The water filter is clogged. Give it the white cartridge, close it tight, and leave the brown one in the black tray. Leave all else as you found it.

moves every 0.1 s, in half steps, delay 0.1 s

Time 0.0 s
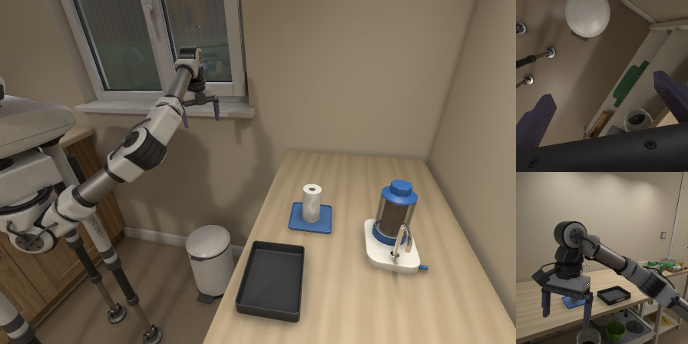C530 R441582486497600509589499545110e420569406

hold
R500496500
R500488500e500488500
R500478500e500476500
R500466500e502464498
R500458500e500458500
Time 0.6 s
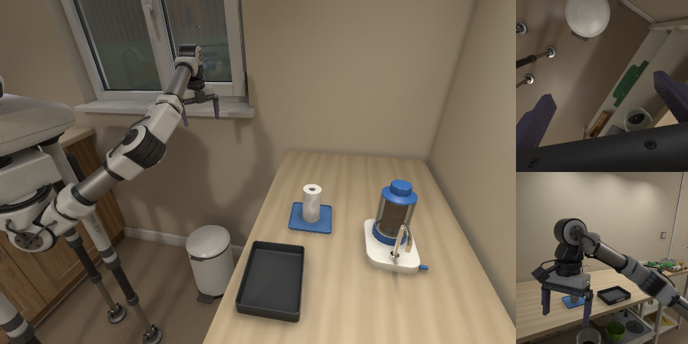C530 R441580486497600509589499545110e420567406

R500446500e496450504
R500444500e494450506
R500448500e496454504
R500458500e500458500
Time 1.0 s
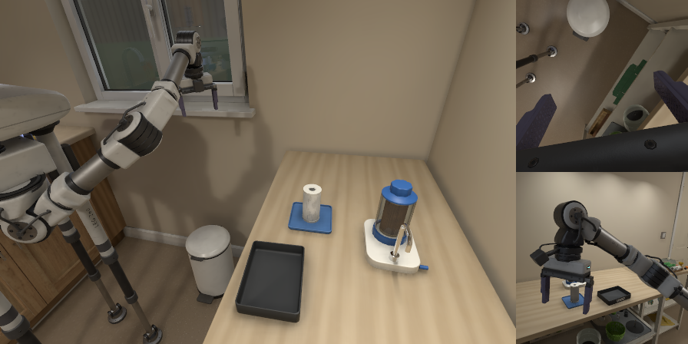C530 R442570486497600509589498545110e419557407

R500460500e502458500
R500458500e502456500
R500454500e500454500
R500456500e500456500
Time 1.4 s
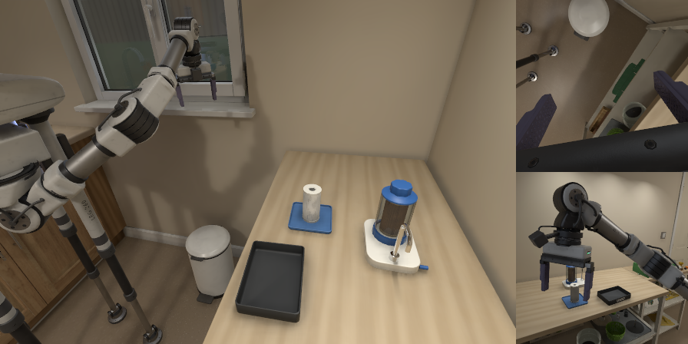C530 R442561486497600509589499545110e419548407

R500460500e502458498
R500460500e502458498
R500456500e500456500
R500454500e498456502
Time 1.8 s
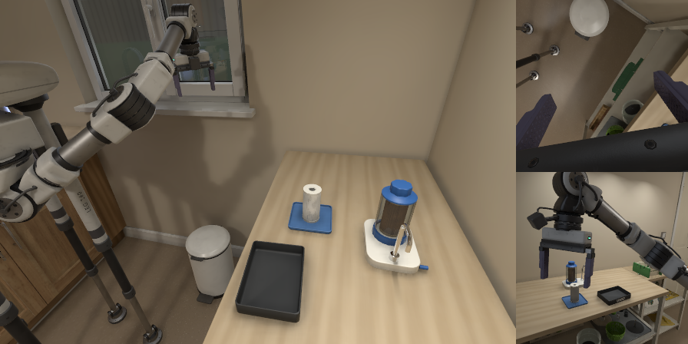C530 R442552486497600509589499545110e419540407

R500458500e500458500
R500458500e500458500
R500460500e502458498
R500456500e500456500
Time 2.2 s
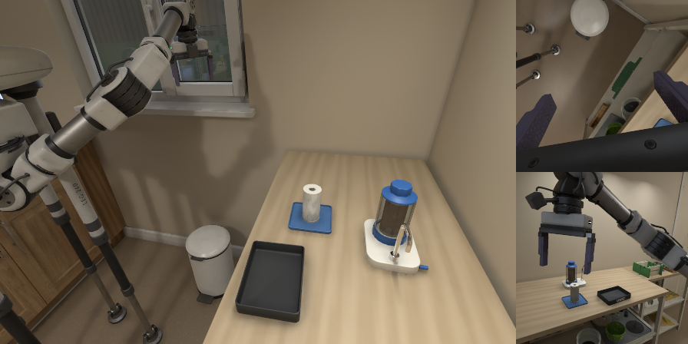C530 R442543486497600509589499545110e419531407

R500456500e500456500
R500456500e500456500
R500464500e504460496
R500474500e506468494
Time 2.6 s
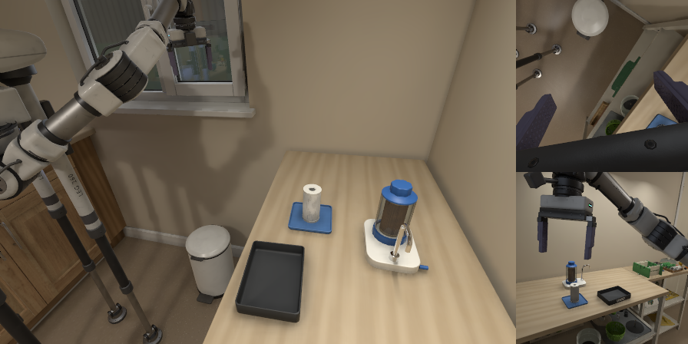C530 R441534486497600509589499545110e419522407

R500486500e504482496
hold
R500500500
hold
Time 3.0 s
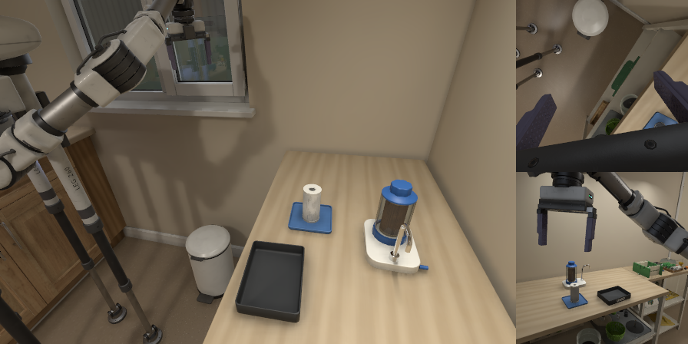C530 R441531486497600509589499545110e420518406

hold
R516502480498514500465
R534506458496528498500
R556510428494546496500
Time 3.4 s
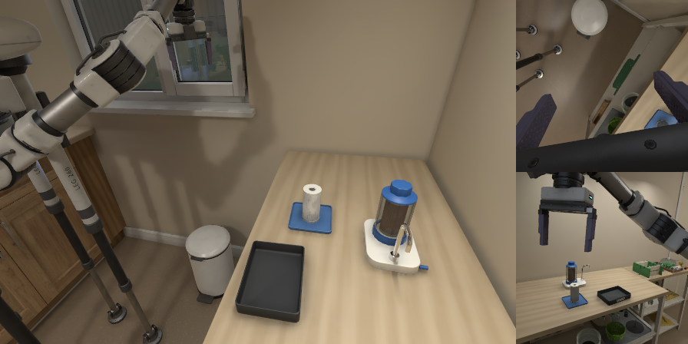C530 R443532484498600508592499540110e420518405

R568512410494558496500
R578516392494570494500
R580518384494576494500
R578518378496576492500
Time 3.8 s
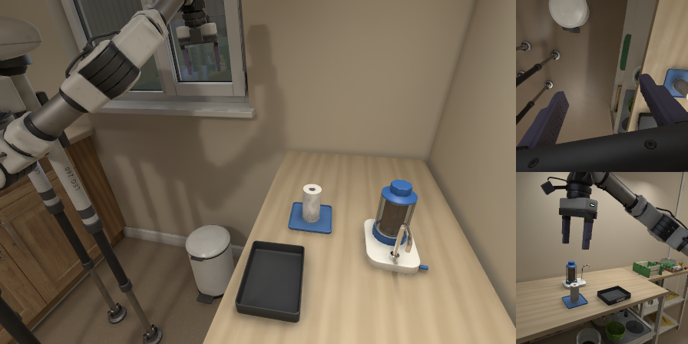C530 R457534465504600504600496499075e422518392

R572518374498576490500
R566518370498576488500
R562518368498576488500
R556520368500576488500
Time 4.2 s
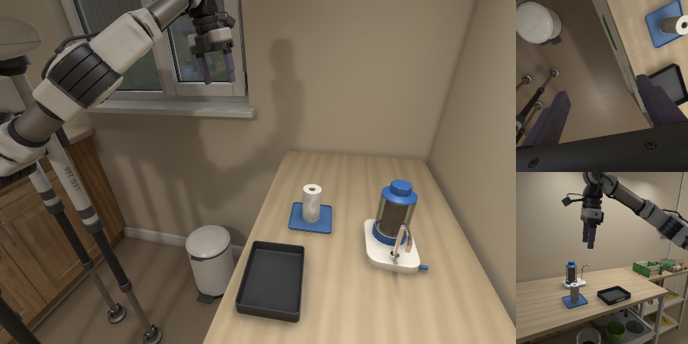C530 R471538440512599498585489449075e422517373

R549520364502576486500
R541520362504576484500
R535518360506576484500
R529518360508574482500e458506410
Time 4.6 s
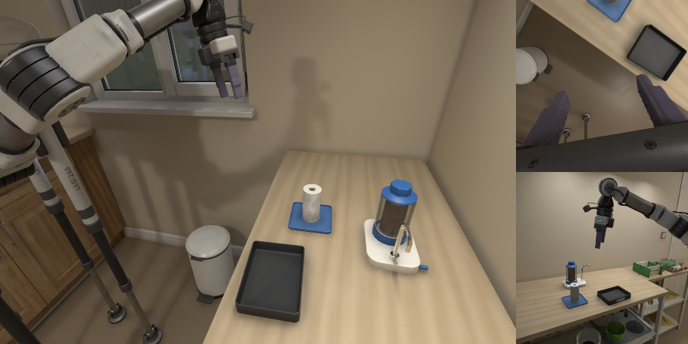C530 R481542412519598492546484413075e416516355

R521518358508574482500e454508412
R513520356510574480500
R505520356510574480500e446522412
R497520358512572478500e446536412
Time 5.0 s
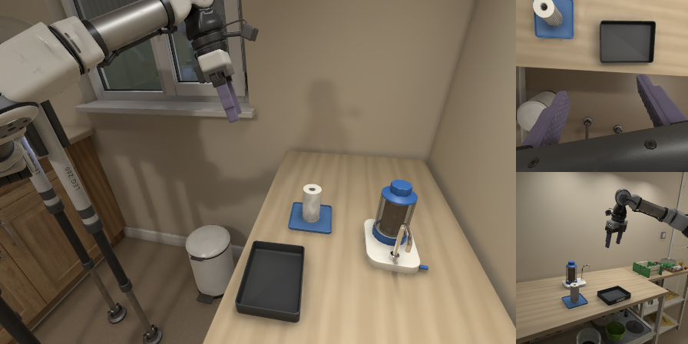C530 R485546384526596486494487401075e407518336

R491518358514572476500e440536416
R483518358516572476500
R475518358516572476500
R469518360516570474500
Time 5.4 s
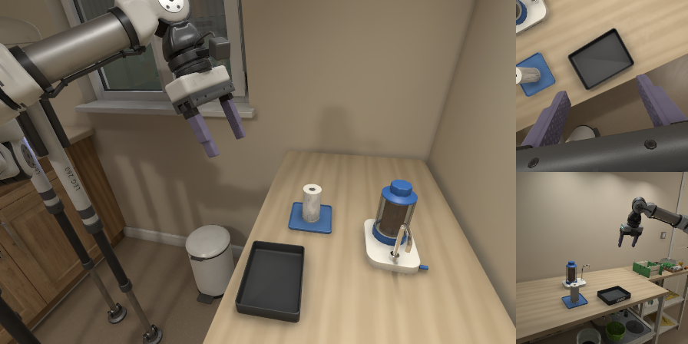C530 R481551352534592480441504420075e390525316

R465518362518570472500
R459516364520570472500
R453516366522568472500e408538448
R450514376522562472500
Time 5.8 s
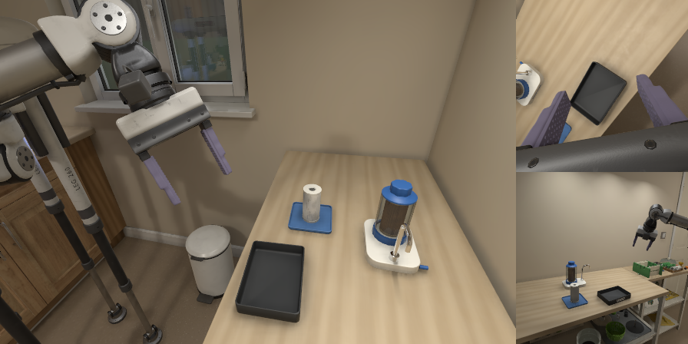C530 R474554327540588475415524453075e376529306

R452516388520556472500
R460512412516544478500
R470508436512532484500
R486504468506518492500
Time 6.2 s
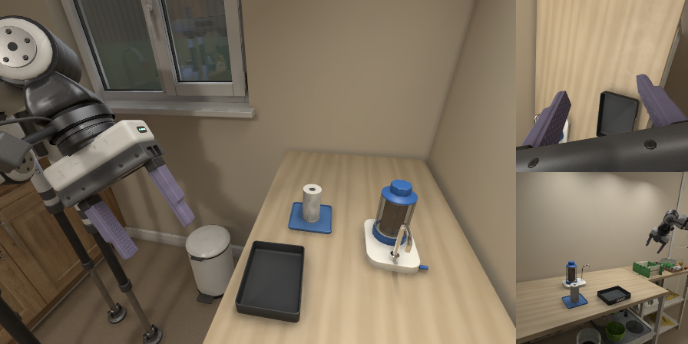C530 R465556307545584471411544489075e359536298

R494502488
R500500500
hold
hold
E492503
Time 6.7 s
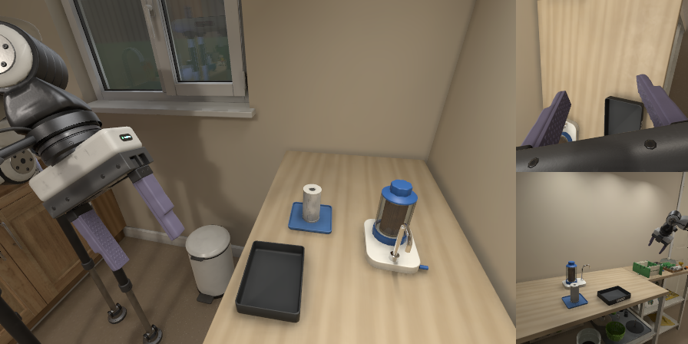C530 R464557304545584470411546495075e356538298

E469511
E435523
E401536
E379544
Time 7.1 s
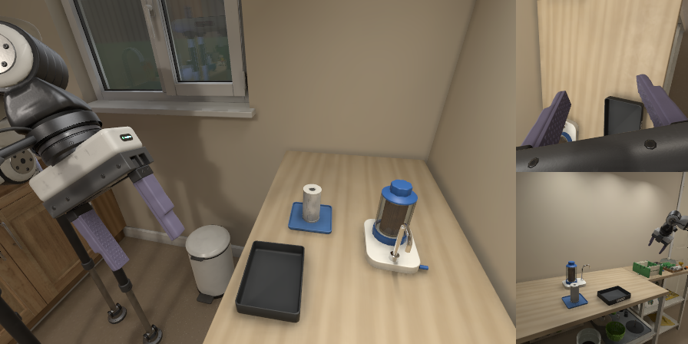C530 R464557304545584470411546494075e356538298

E375545
E390540
E422528
hold
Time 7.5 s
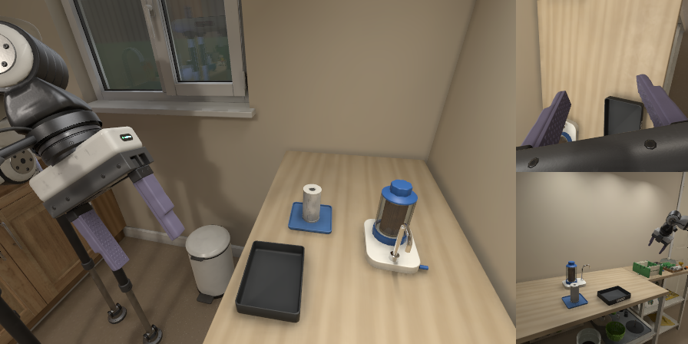C530 R464557304545584470411546494075e356538298

hold
hold
hold
hold
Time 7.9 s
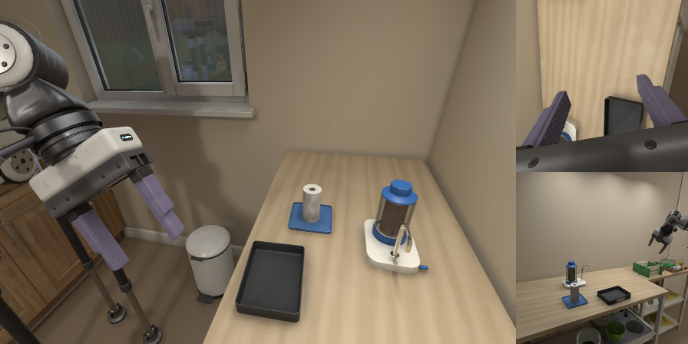C530 R464557304545584470411546494075e356538298

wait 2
B502499503
B509497511
B518495524
B528492536
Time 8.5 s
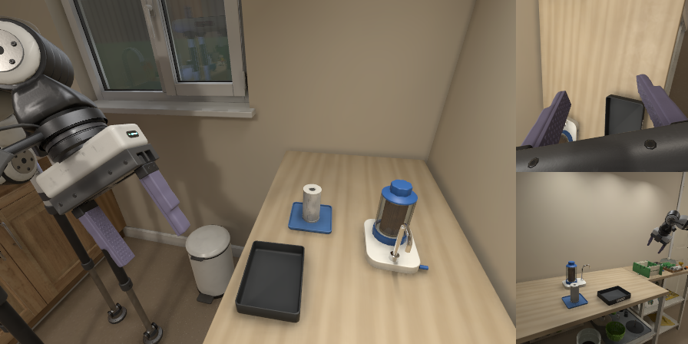C530 R467556306546584471412546493075e358538297

B537490548
B545488557
B552487566
B557486572
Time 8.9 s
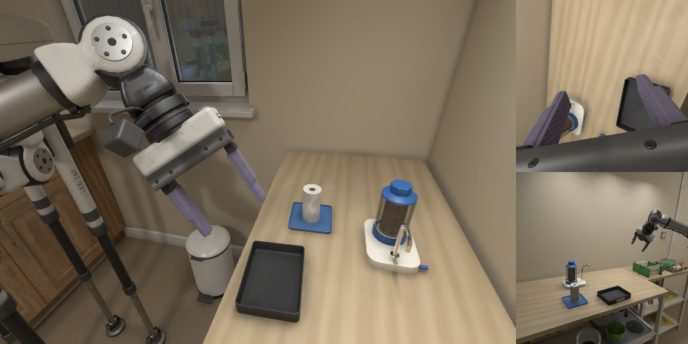C530 R492556320550584477413546481075e382538297

B561485578
B564485581
B565485582
B564485581
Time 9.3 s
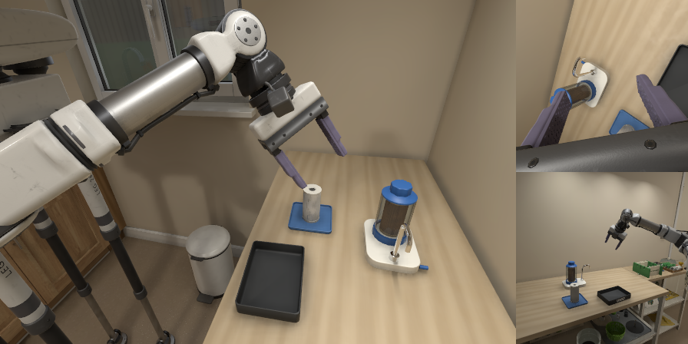C530 R527557349553584489420546462075e423538302

B561486579
B557486574
B552487567
B546488559
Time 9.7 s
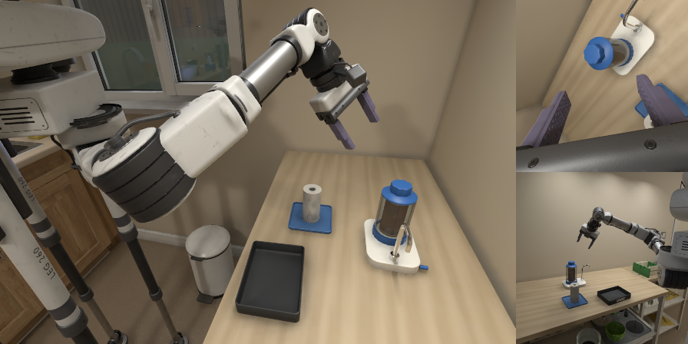C530 R554557385554584500429546446075e464538317

B538490549
B529492538
B520494526
B511497514
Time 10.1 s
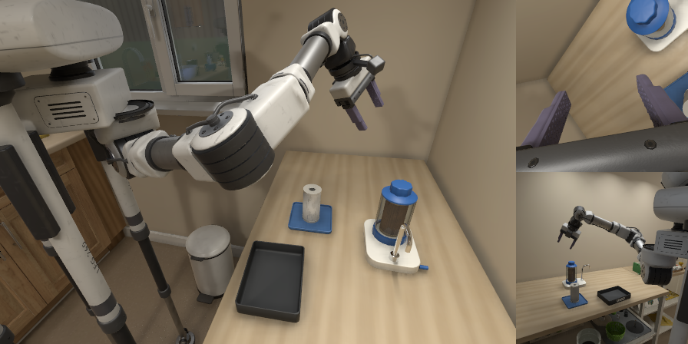C530 R567557409554584507437546437075e488538331

hold
hold
R498500498502502500500
R506510488506514508500
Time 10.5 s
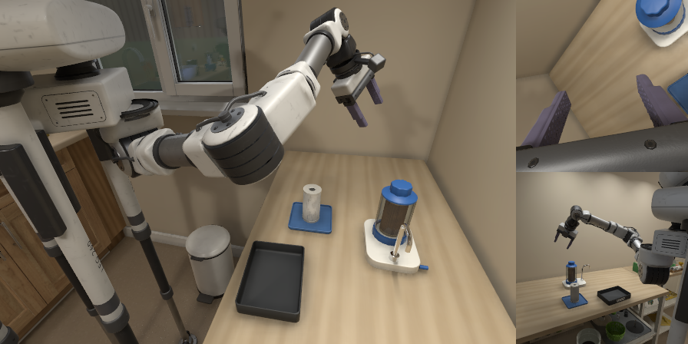C530 R568557411554584508438546437075e492538334

R514520476514528516500
R520530460522546526500
R525538448526560532500
R529546440526570536500
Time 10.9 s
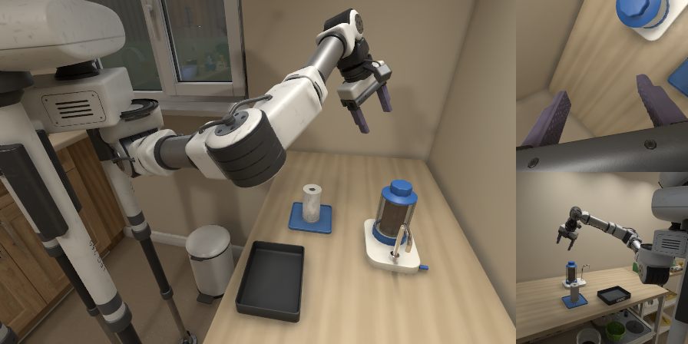C530 R571561406544590506420542458075e493539335

R529548438524574538500
R529546438520578538500
R529544438514578538500
R527542442508576534500e524498534
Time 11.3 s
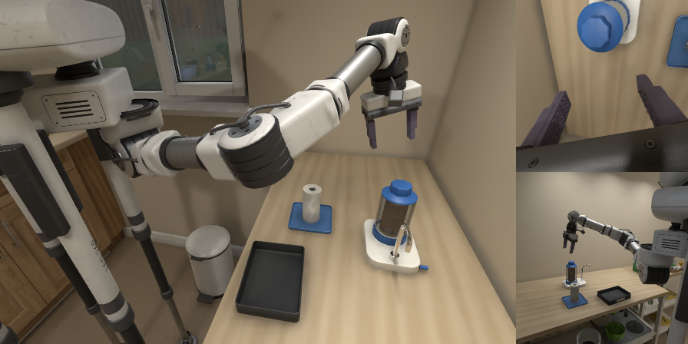C530 R577570393521598503403521511075e497542338

R525538446504570530500e520488534
R518528458502554522500e518488530
R514518470500538516500
R506510484498520508500
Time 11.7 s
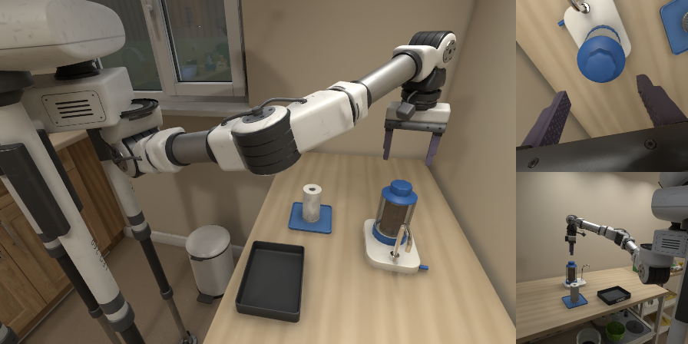C530 R581577384502600501415502552075e501541345

R502504496
hold
R500500500
hold
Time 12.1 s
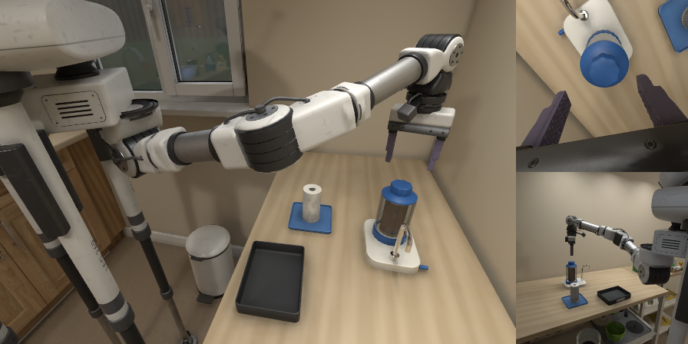C530 R582578383500600499418500557075e502541346

hold
hold
R502500502
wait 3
R500524502502510500500
